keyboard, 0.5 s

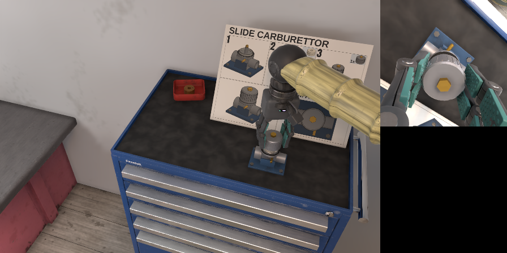R 214 665 676, 0 100 -1, -100 0 -4, 50. Base. Camera 762, -1 68 74, 100 1 0

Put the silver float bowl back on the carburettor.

> f13 x10
